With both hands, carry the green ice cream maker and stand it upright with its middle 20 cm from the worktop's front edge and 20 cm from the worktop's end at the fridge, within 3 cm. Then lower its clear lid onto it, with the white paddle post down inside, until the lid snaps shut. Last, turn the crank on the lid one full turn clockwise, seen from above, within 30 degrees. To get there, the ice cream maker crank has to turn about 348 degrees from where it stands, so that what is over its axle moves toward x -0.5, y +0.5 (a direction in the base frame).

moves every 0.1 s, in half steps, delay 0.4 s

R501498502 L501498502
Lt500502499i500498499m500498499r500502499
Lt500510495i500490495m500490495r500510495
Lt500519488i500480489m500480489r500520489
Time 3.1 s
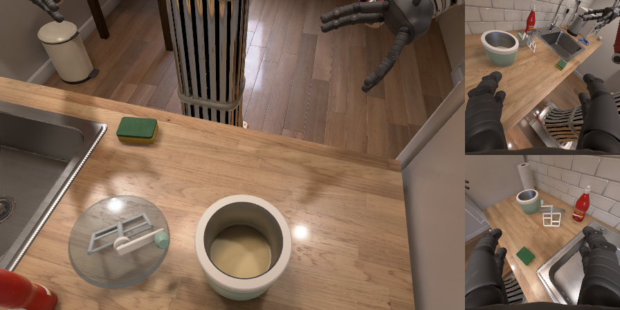C554 R403578376557552437422511438126t518426647i518574647m482574647r482426647e368604473 L557585374418549471453469582126t518574647i518426647m482426647r482574647e604603458

Lt500523483i500475484m500475484r500525484
Lt500518485i500480486m500480486r500520486
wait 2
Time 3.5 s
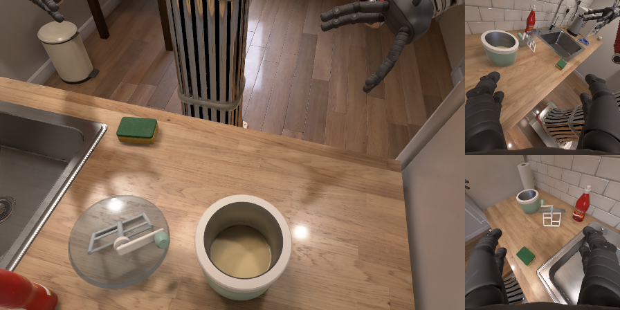C554 R403578376557552437422511438126t518426647i518574647m482574647r482426647e368604473 L557585374418549471453469582126t518583642i518417643m482417643r482583643e604603458

hold
R502498499 L500498500
R507500496t500504500i500496500m500496500r500504500 L496500495498500501500t500496503i500504502m500504502r500496502
R516502492497502499500t500505500i500495500m500495500r500505500 L494502487496498501500t500495504i500506503m500506503r500494503
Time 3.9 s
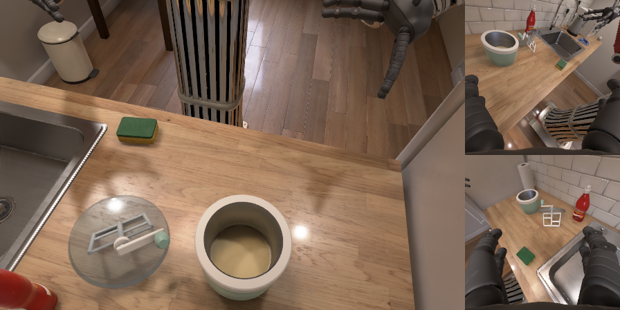C554 R403578376557552437422511438126t518426647i518574647m482574647r482426647e368604473 L557585374418549471453469582126t518601627i518398629m482398629r482602629e604603458

R530508484493504498500 L489506478494498502500t500495504i500505503m500505503r500495503
R547514476491504497500t500504500i500496500m500496500r500504500 L485510467492496503500t500496503i500505504m500505504r500495504
R564520464488506496500t500503500i500496500m500496500r500504500 L478518453489496504500t500499501i500499500m500499500r500501500
R578524455485508494500t500503500i500496500m500496500r500504500 L472522442485494505500i500500499m500500499r500500499
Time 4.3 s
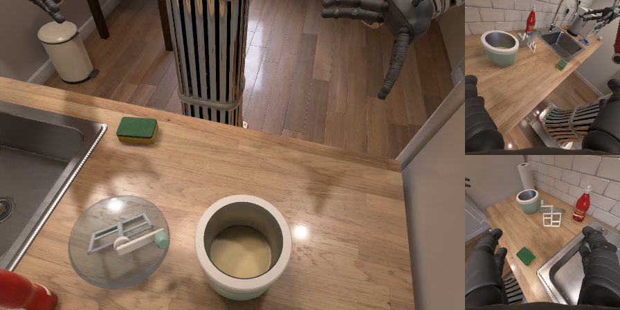C554 R404579375557552436422510439125t518430647i518570647m482570647r482430647e368604472 L557585373418548470453470583126t518598629i518402631m482402631r482598631e604603458

R587528450484508495500t500503500i500496500m500496500r500504500 L468524435483492506500i500499499m500499499r500501499
R591528451483510493500t500503500i500496500m500496500r500504500 L467524433483492506500
R589528451483510493500t500503500i500496500m500496500r500504500 L468524435483492506500
R589530451483510493500t500503500i500496500m500496500r500504500 L468526435484492508500
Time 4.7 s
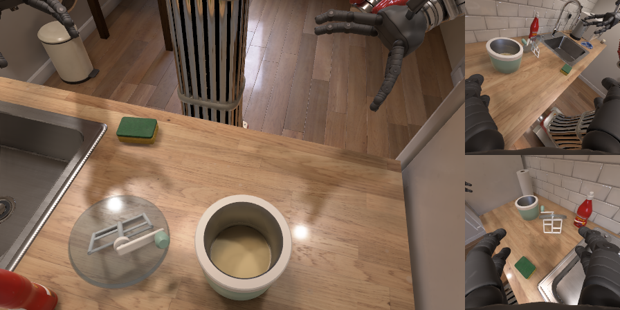C554 R416583368556545430420508441115t518434647i518565647m482565647r482435647e377610470 L552589364417544465451474583126t518595632i518404633m482404633r482596633e600606454

R587528450484508495500t500503500i500496500m500496500r500504500 L470524434484492508500e452524470
R592532448484510495500t500503500i500496500m500496500r500504500 L466524431483492506500e447524467
R590530447484510495500t500503500i500496500m500496500r500504500 L466524431483492506500
R592532448483510493500t500503500i500496500m500496500r500504500 L466526431483492506500
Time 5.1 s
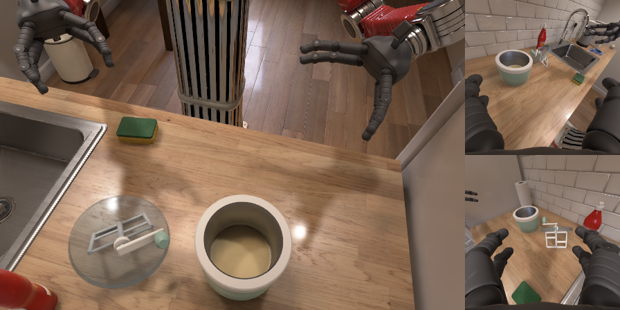C554 R435589357553534422416505446106t518438647i518560647m482560647r482440647e393618468 L546594350417536456448482583126t518596632i518404633m482404633r482596633e592610448

R590530449483510493500t500503500i500496500m500496500r500504500 L467526433483492506500
R587530452484510495500t500503500i500496500m500496500r500504500 L468524437483492506500
R585530451484508495500t500504500i500496500m500496500r500504500 L468524437483492506500
R587534450484508495500t500504500i500496500m500496500r500504500e568492482 L468526435485492505500
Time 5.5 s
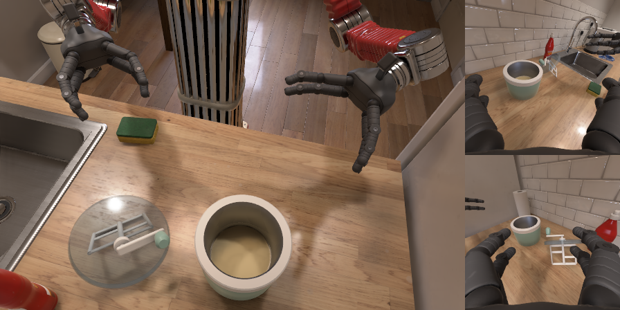C554 R453595346549522416413502451098t518442647i518556647m482556647r482444647e411622466 L539600335418526449445489583126t518596632i518404633m482404633r482596633e582614441

R578536451485508494500t500504500i500496500m500496500r500504500e542486473 L470530441487492504500
R569538454488508496500t500503500i500496500m500496500r500504500e525482468 L473534450489494504500
R547534463492504496500t500503500i500496500m500496500r500504500e511482469 L478532465492496503500
R533530472495502497500t500503500i500496500m500496500r500504500e508484472 L484526476494496502500
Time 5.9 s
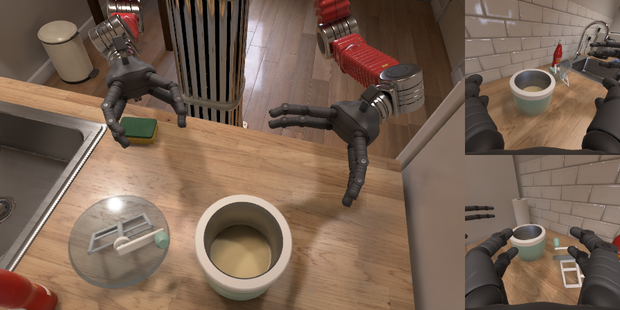C554 R471602335544511411410500456089t518446647i518551647m482551647r482449647e427622463 L532605321420517442441496581126t518596632i518404633m482404633r482596633e572616434

R517524482t500504500i500496500m500496500r500504500e503488482 L489520487
R509514489t500504500i500495500m500495500r500505500e500492487 L494514494
R503506497t500504500i500495500m500495500e500496494
R500500500t500503500i500495500m500495500r500505500e499500498
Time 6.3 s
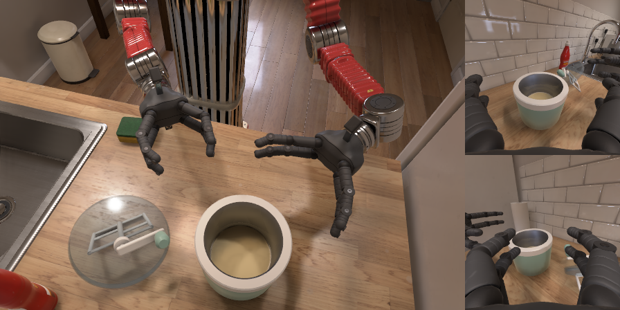C554 R483610326541503409409500459080t518450647i518546647m482546647r482454647e430618457 L527612312422511439438500579126t518596632i518404633m482404633r482596633e564616429

Rt500503500i500495500m500495500r500505500
Rt500504500i500495500m500495500r500505500
Rt500504500i500495500m500495500r500505500
Rt500505500i500495500m500495500r500505500 L501498502
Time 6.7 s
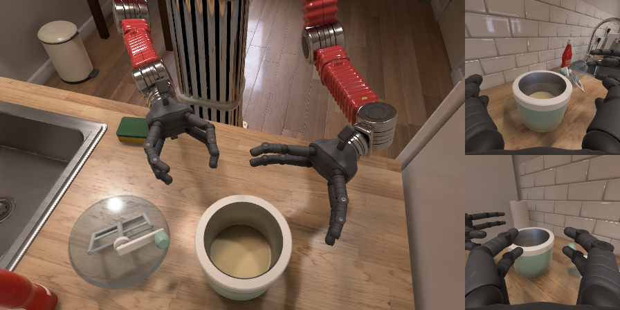C554 R483611325541503409409500459071t518454647i518542647m482542647r482458647e431617455 L526614311422511438438500579126t518596632i518404633m482404633r482596633e563616429

R501496502t500505500i500495500m500495500r500505500
R501494504t500505500i500495500m500495500r500505500 L501496504
Rt500505500i500495500m500495500r500505500
Rt500505500i500495500m500495500r500506500
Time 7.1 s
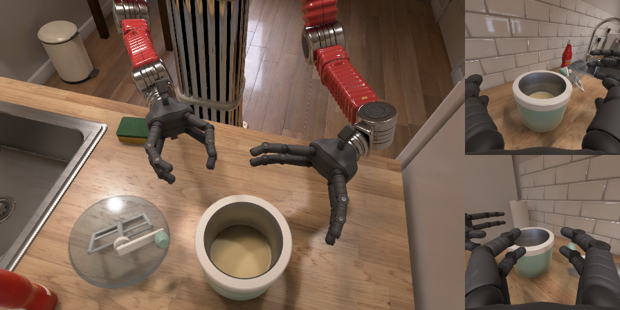C554 R483611325541503409409500459061t518459647i518536647m482536647r482463647e430617455 L526614311422511438438500579126t518596632i518404633m482404633r482596633e563616429

Rt500505500i500494500m500494500r500506500
Rt500505500i500494500m500494500r500506500
Rt500506500i500494500m500494500r500506500
R501500502t500506500i500494500m500494500r500506500 L501500502
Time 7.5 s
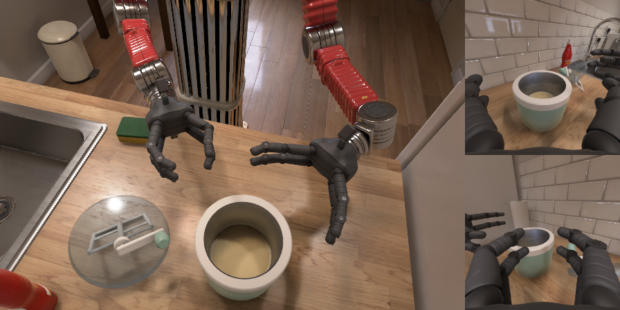C554 R483611325541503409409500459050t518465647i518531647m482531647r482469647e431617456 L526614312422511438438500579126t518596632i518404633m482404633r482596633e563616429

R501512502t500506500i500494500m500494500r500506500e500514500 L501512502e526508502
R500530500t500506500i500494500m500494500r500506500e500532500 L501528502e544520504
R500546500t500506500i500494500m500494500r500506500e498546501 L503546501e547530503
R500554500t500506500i500494500m500494500r500506500e498548501 L502554499e534534501
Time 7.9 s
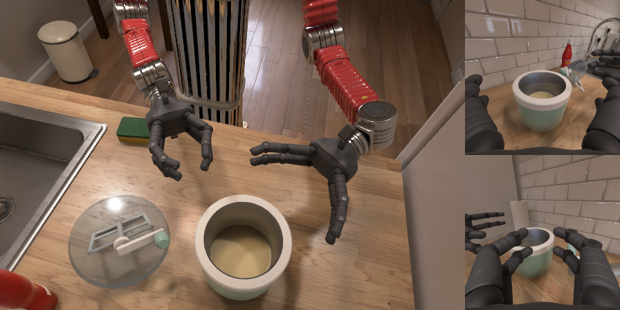C554 R483611325541503409409500459036t518472647i518524647m482524647r482476647e431617456 L526614311422511438438500579126t518596632i518404633m482404633r482596633e563616429

R499550503t500506500i500494500m500494500r500506500e498548501 L501550502e525536500
R499544503t500506500i500494500m500494500r500506500e498546501 L499544503e519536500
R501536502t500506500i500494500m500494500r500506500e500544500 L501536502e517534501
R501542502t500506500i500494500m500494500r500506500e500544500 L501542502e516536499
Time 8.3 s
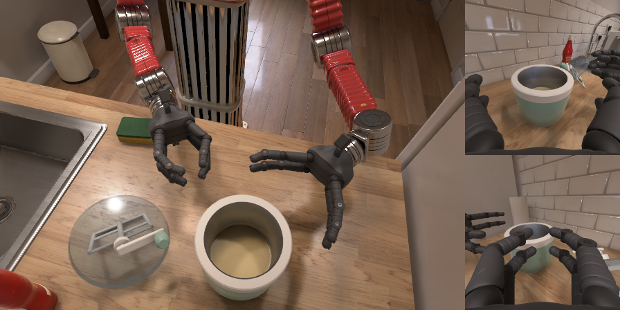C554 R483620325541504409409500459022t518479647i518517647m482517647r482483647e431625455 L527623311422511438438500579126t518596632i518404633m482404633r482596633e571621430

R501538502t500506500i500494500m500494500r500506500e500544500 L501538502e516534499
R501536502t500506500i500494500m500494500r500506500e500544500 L499536503e516534499
R501524502t500506499e502542499 L501524502e520532497
R500510500i500498499m500498499r500502499e504530499 L501510502e518518498
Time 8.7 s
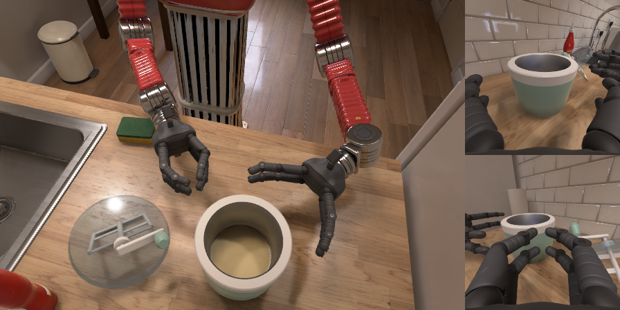C554 R483630325541503409409500459008t518487647i518510647m482510647r482490647e430634456 L527632311422511438438500579126t518596632i518404633m482404633r482596633e575629430

R500498500t500508496i500487493m500486493r500514493e502512499 Le512506498
Rt500514493i500479488m500478488r500522488
Rt500506497i500489495m500489495r500511495
Rt500502499i500495498m500494498r500506498
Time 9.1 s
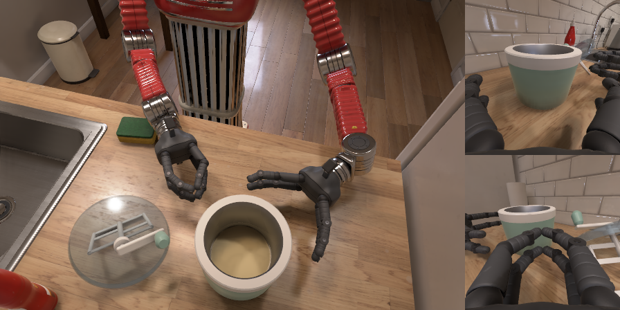C554 R483636325541504409409500459000t518493647i518506648m482507648r482493648e431642456 L527638311422511438438500579126t518596632i518404633m482404633r482596633e579635430

hold
Rt500502499m500494497r500506497e493500498
Ri500495498m500494497r500506497e485498494
Re481496494
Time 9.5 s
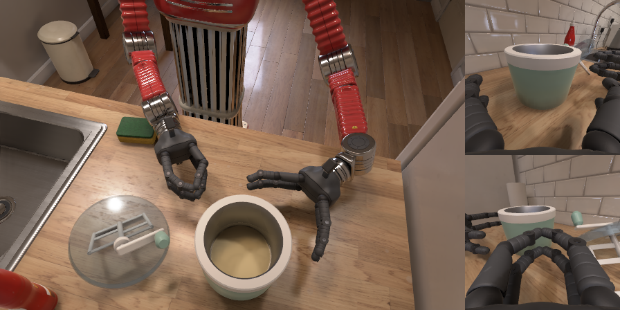C554 R483635325541503409409500459000t518493646i518505646m482506647r482494647e431642455 L527638312422511438438500579126t518596632i518404633m482404633r482596633e580634430

Rm500495497e480496492
Rr500505497e482496491 L500498500
R503500497i500496498 L494498496
R506500487e499490484 L484498489
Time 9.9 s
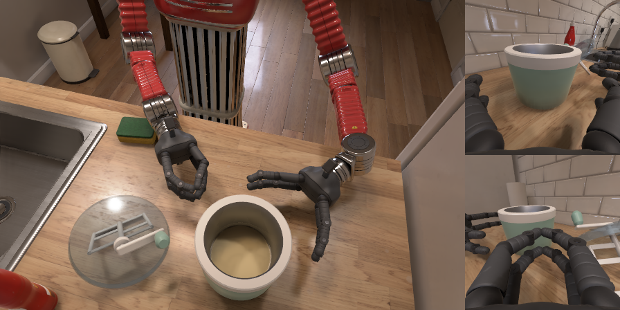C554 R483635325541503409409500459000t518492646i518505646m482506647r482494647e429642455 L526638312422511438438500579126t518596632i518404633m482404633r482596633e580634430

R513504477m500495498r500505498e509484476 L470498479
R515508468t500502499e515478470 L461498471
R519510462e522474465 L457498466500502500500
R518508465r500505498e525474466 L458500468
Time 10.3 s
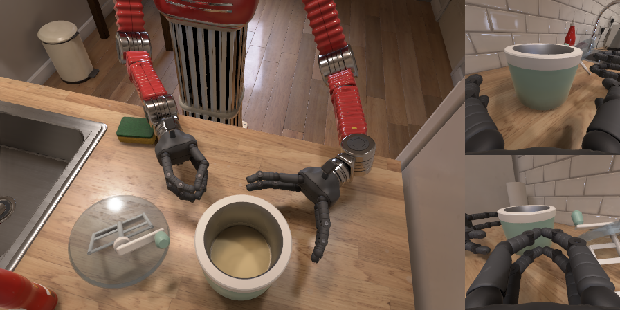C554 R484636324541503409409500459000t518492646i518505646m482506646r482494646e427641452 L525638310422511438438500579126t518596632i518404633m482404633r482596633e578634428

R518504473e523476473 L466498473
R515500482m500496498e517482482 L475498483
R512500492r500504498e511490490 L487496492
R507498496e506494494 L492498496
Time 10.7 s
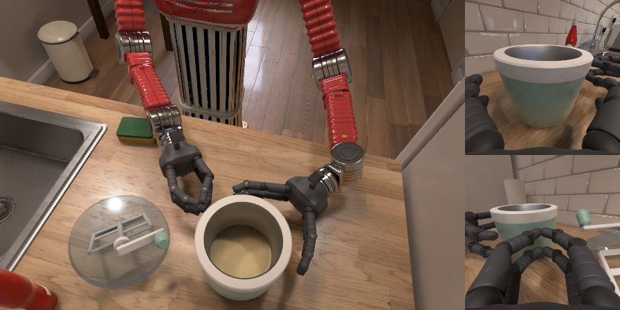C554 R487638317541503409409500459000t518492646i518505646m482506646r482494646e431636446 L517638304421510439439500579126t518596632i518404633m482404633r482596633e572633421

Re503496497 L497496499
hold
hold
Lt500498502i500502501m500502501r500498501
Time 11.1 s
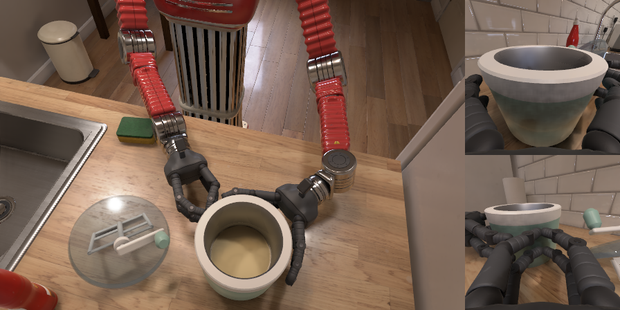C554 R490639314541503409409500459000t518493646i518505646m482506646r482494646e433633443 L513639301421511439439500579126t518596632i518404633m482404633r482596633e569632418

Rt500501499i500496498 Lt500494505i500506503m500506503r500494503
Lt500491507i500509506m500509506r500491506
Lt500489508i500511507m500511507r500489507
Lt500489508i500511508m500511508r500489508
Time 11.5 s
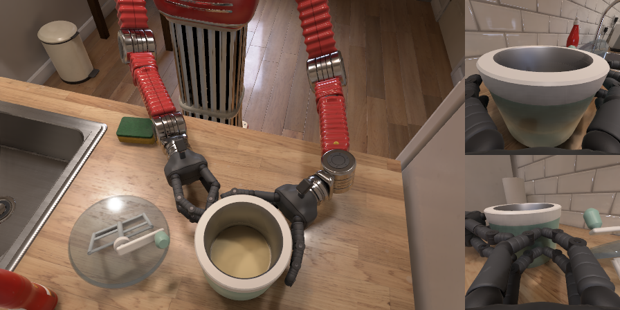C554 R490639314541503409409500459000t518493646i518505646m482506646r482494646e433633443 L513639301421511439439500579126t518595632i518404633m482404633r482596633e568632418

Lt500489507i500512508m500512508r500488508
Lt500502499i500499500m500511507r500489507
Lt500493503i500512505m500510504r500490504
Lt500478507i500534510m500531508r500469508
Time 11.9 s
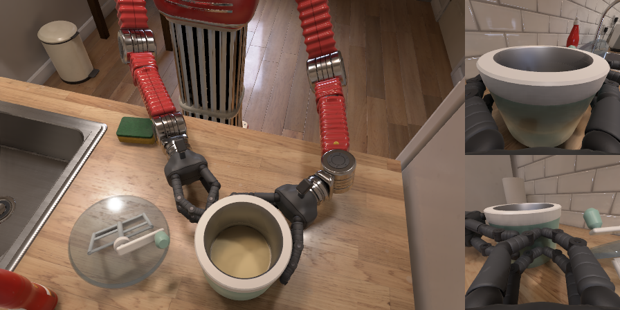C554 R490639314541503409409500459000t518492646i518505646m482506646r482494646e433633443 L513639301421511439439500579126t518585640i518414639m482415640r482585640e568632418

Rm500497498 Lt500463510i500555510m500553508r500446508
Lt500459510i500560509m500558507r500440507
Rr500503498 Lt500460509i500560508
Ri500497498
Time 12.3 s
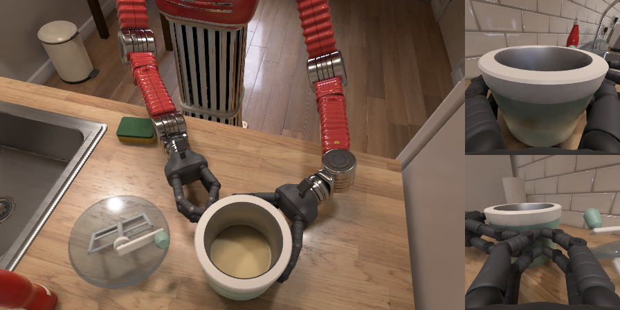C554 R490639314541503409409500459000t518492645i518505646m482506646r482494646e433633443 L513639301421511439439500579126t518584641i518416641m482419642r482582642e569632419

Rt500501499
Ri500497499
Ri500497499
Rt500498501i500502501m500503501r500497501
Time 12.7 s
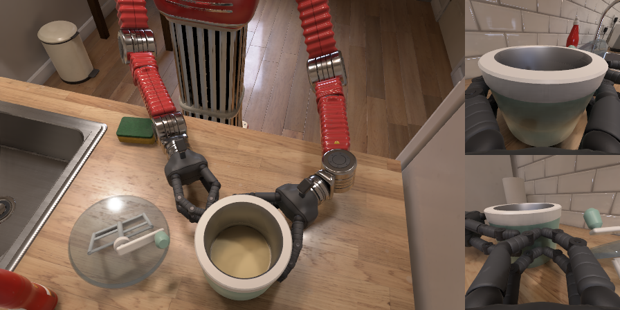C554 R490639314541503409409500459000t518492645i518505646m482507646r482494646e433633443 L513639301421511439439500579126t518583641i518417641m482420643r482581642e569632419

Ri500502501m500502501r500498501e497500497
Rm500501501r500499501
R502496499t500499501
R504496499t500500501i500499500m500498500r500502500
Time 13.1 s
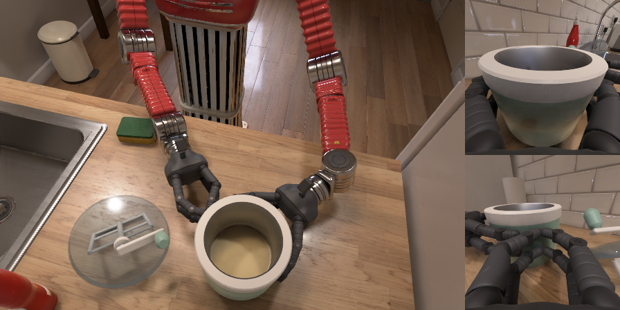C554 R490639314541503409409500459000t518492645i518506646m482507646r482493646e433633443 L513639301421511439439500579126t518583641i518417641m482420643r482581642e569632419

R505498496t500500501
R506498494t500505497i500486493m500487493r500513493 L497496499
R508492493t500516490i500469480m500471481r500529481e503492491 L497490499499500503500
R508486493t500526481i500457464m500459466r500541466e503490491 L497484499
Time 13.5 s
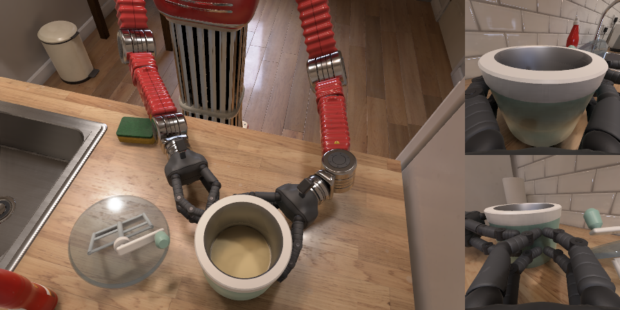C554 R490639314541503409409500459000t518493645i518507647m482508647r482492647e433633443 L513639301421511439439500579126t518583641i518417641m482420643r482581642e569632419

R506478494t500523484i500460467m500462469r500538469e499492492 L497474499497500505500
R505468496t500516489i500467476m500470478r500530478e497492492 L498460501496500506500t500459509r500442507
R504464501t500521485i500461468m500463470r500537470e494494494 L497450503494500506500
R504462505t500523485i500459466m500461469r500539469e494494494 L497444503492500507500
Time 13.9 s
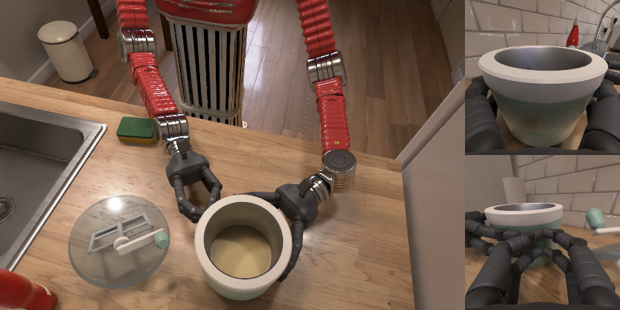C554 R491638313541503409409500459000t518497643i518505646m482505644r482495645e433632442 L513638301421510439439500579126t518583641i518417641m482420643r482581642e569632419

R502472506e494496496 L496448506
R503480501e496496495 L497454503493500504500
R503488501i500458466e499496496 L496462501493500504500
Rt500524485e501498497 Lt501461509m500560506r500441506
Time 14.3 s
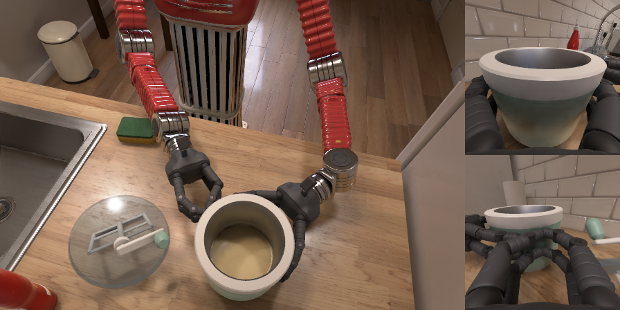C554 R491633312541503409409500459000t518497642i518505645m482505644r482496644e432631441 L514634301421507439438499579126t518583641i518417641m482419642r482580642e569632419

Rm500460469r500540469
Ri500457466
hold
R506494506 L501474508
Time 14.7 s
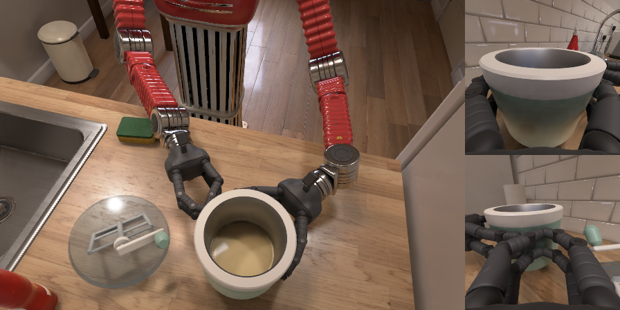C554 R491631312541503409409500459000t518497642i518505645m482505644r482496644e432631440 L513631300422506438438499578126t518583641i518417641m482419642r482580642e570632419

R511494509500498500500 L506474511495500504500
R520496515500496500500 L517476520495498504500
R530496520500492500500 L528476527495494504500
R542496526500488500500 L540476537495492504500
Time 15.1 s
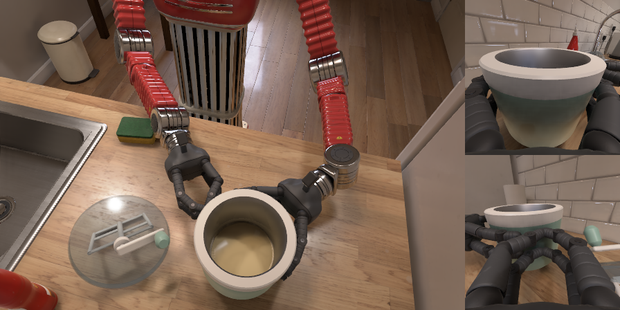C554 R491631312541503409409500459000t518497642i518506646m482505644r482496644e432631440 L514631300422506438438499578126t518582641i518417641m482419642r482580643e570632419

R552494531501486502500r500540468 L552474544495490504500
R558494535501484502500 L558476548495490504500
R561494537500482500500t500524484 L558476548495488504500
R561496537500482500500 L559476550495488504500
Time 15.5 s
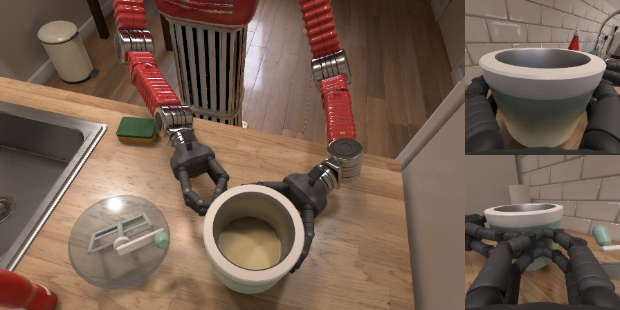C554 R497631315545503411411500455000t518497642i518506646m482505644r482496644e431631441 L520631305425506435435499576126t518582642i518417641m482419642r482580643e575634425

R561496537500482500500 L558476548495488504500
R563496536500482500500 L560476547495488504500
R565496537500482500500 L563476551495488504500
R565494537500482500500i500457465 L561478549494488502500
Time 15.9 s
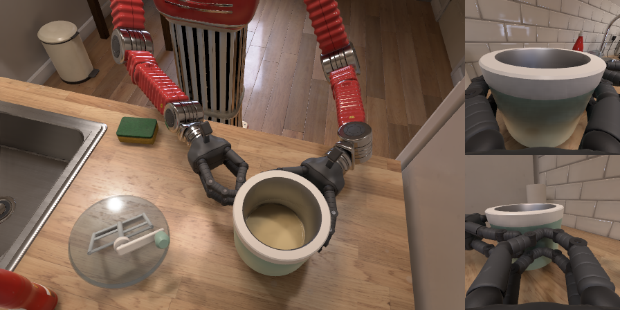C554 R508631322555504416416500445000t518497642i518506646m482505644r482496644e430631440 L532631314431506428428499569126t518582642i518417641m482419642r482580643e585636437

R563496536500484500500 L556478549494488502500
R557498532501484502500 L550480542494490502500
R547502528501486502500 L541486535496492501500
R537508521500490500500 L530492526498494501500
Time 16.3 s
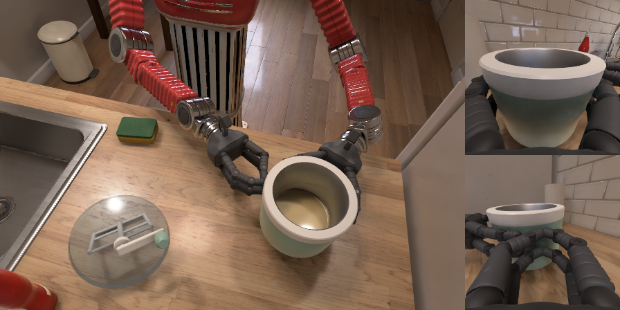C554 R521631329564503423423500436000t518497642i518506646m482505644r482496644e431629438 L545631323438506422422499562126t518582642i518417641m482419642r482580643e592636450

R527512516500492500500t500522485i500459467m500462470r500538470 L520498521498496501500
R516516511t500516490i500466476m500469478r500531478 L508504512497498499500
R508516506t500510494i500474484m500477486r500523486 L500508506499500498500
R504516505t500504497i500483491m500486492r500514492 L497508503499502498500
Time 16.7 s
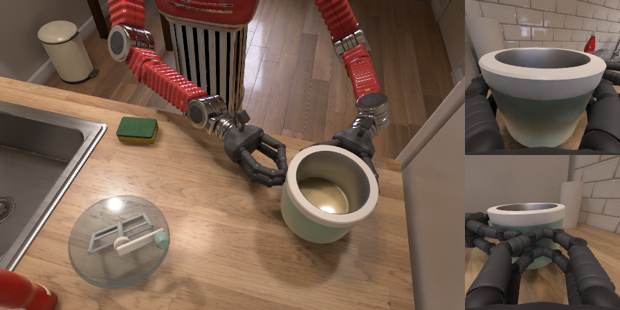C554 R530633334570504429429500430000t518497642i518506646m482505644r482496644e433626436 L555632330444507418418499557126t518582642i518417641m482419642r482580643e596635460

R506510504t500502499i500487494m500489495r500511495 L497504503499502498500
R506506504t500514492i500470480m500473482r500527482 L495496504
R504506501t500525484i500458466m500460468r500540468 L494494500
L496494499500500500500
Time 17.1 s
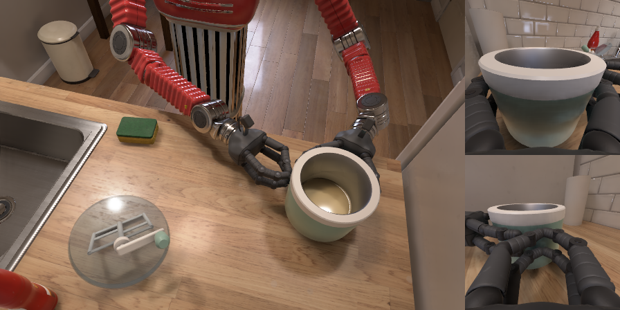C554 R532637335571504430430500428000t518496642i518506646m482505645r482495645e434626436 L557638331444510417417499556126t518582642i518417641m482419642r482580643e596635462

hold
Ri500458466
hold
Rt500524485i500457466m500460469r500540469 L495498497t500467509i500552510m500551509r500450508
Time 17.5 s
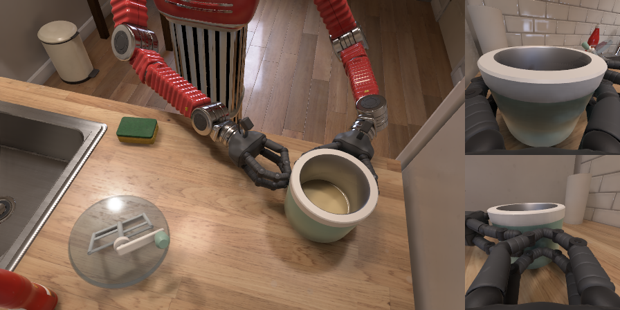C554 R532639335572503430430500428000t519497642i518505646m482505644r482495644e435627436 L557639331445510417417500556126t518582641i518416641m482419642r482580643e595636462

R503496501 Lt500487505i500521508m500521507r500480507
R501496502 Lt500501500i500500501m500499500r500501500
R499496503t500523484i500458465m500461468r500539468 Li500499500
R493496504t500519487i500462471m500466474r500534474 L496498499t500500499m500500499r500500499
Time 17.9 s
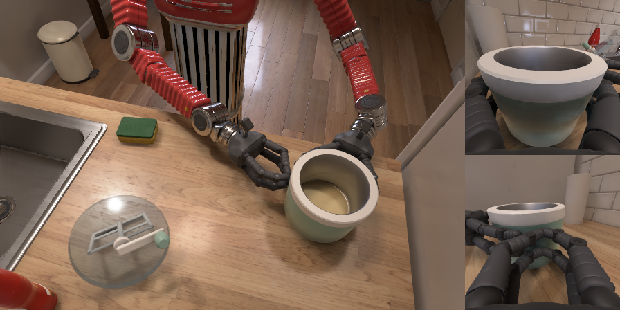C554 R532639335572503430430500428000t519497642i518505646m482505644r482495644e435627436 L557639331445510417417500555126t518583641i518416641m482419642r482580643e595636462

R489496504t500513492i500470480m500473482r500527482 Lt500500499i500501500m500501500r500500499
R487496504t500506496i500479487m500482489r500518489 Lt500501498i500500499m500500499r500501498
R487496506t500499499i500489494m500492495r500508495 Lt500506496i500496496m500495497r500506496
R488494508t500493502i500499499m500502500r500499500 L501496504t500508494i500491493m500490493r500511493
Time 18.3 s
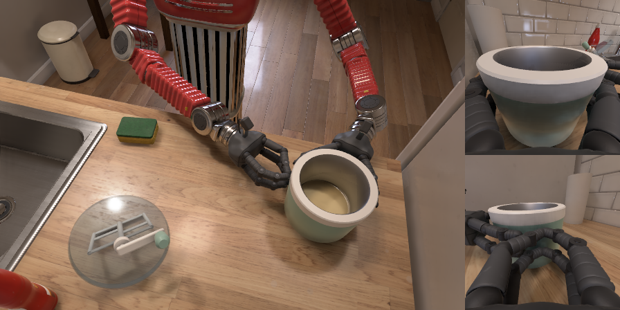C554 R531639336572504430430500428000t519498642i518506646m482505644r482495644e434627437 L557639331445510417417500556126t518585640i518413639m482416641r482582642e595636462

R483488512r500498500 L506494513t500509493i500487491m500486491r500514492
R477484518t500496501i500501500 L516492524t500507494r500512493
R471472527t500501499i500496498m500496498r500504498 L526486540i500495497m500495497r500506496
R466460532t500515492i500478487m500479487r500522487e448512513 L535478554i500499499m500501500r500501499
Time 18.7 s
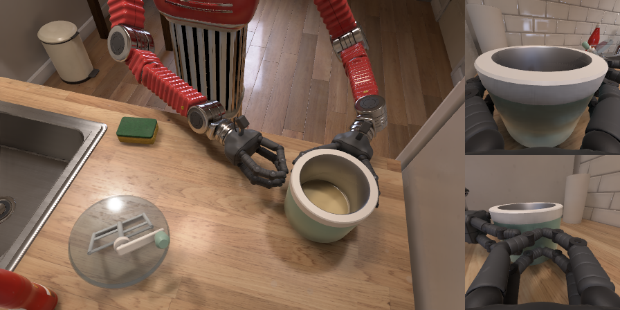C554 R529638337572504430430500428000t519493643i518505646m482506644r482494644e431628437 L556639331445511417417500556126t518590636i518409636m482412638r482587638e595636462

R465448535t500527484i500464472m500465473r500535473e442506509 L539470559i500501501m500502501
R467444534t500527483i500465470m500465471r500535471e448502507 L535464556i500502501
R475452525t500519488i500472479m500473480r500527480e461500504 L528468541
R484464516t500512493i500480487m500481489r500518489e475498502 L520474529
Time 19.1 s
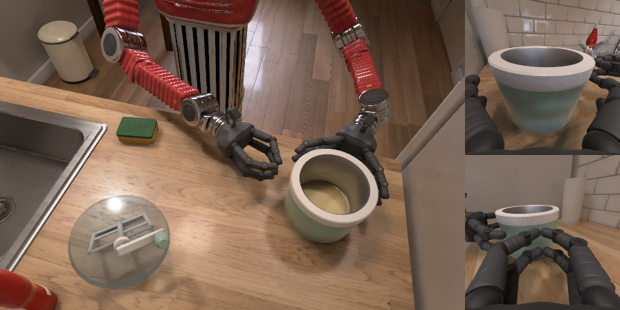C554 R523633341572504430430500428000t519491643i518503644m482506644r482494644e422631440 L561636338445511417417500556126t518596631i518401631m482402631r482597632e598634469

R494482508t500505497i500489494m500491495r500509495e487498500 L509486514
R497490503t500498500i500499499m500501500r500499500 L504492505
Rt500495501i500504502m500505502r500495502
hold
